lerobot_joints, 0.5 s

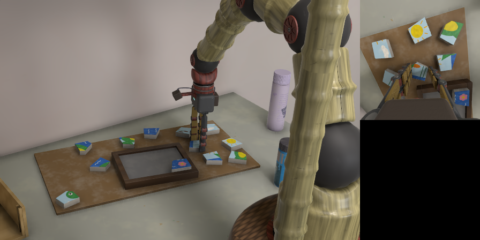R joints 25 28 52 56 0 44 95, 629 -281 41, 1 -1 -100, -87 50 -1, 49. Torso joints 360. Camera -343 728 851, 64 -61 -47, -67 -74 4
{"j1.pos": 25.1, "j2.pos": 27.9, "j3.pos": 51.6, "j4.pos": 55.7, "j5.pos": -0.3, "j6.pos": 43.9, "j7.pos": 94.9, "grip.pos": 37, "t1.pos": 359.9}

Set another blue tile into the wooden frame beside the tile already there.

{"j1.pos": 25.0, "j2.pos": 24.8, "j3.pos": 50.8, "j4.pos": 57.4, "j5.pos": -0.2, "j6.pos": 46.1, "j7.pos": 93.5, "grip.pos": 33, "t1.pos": 359.9}
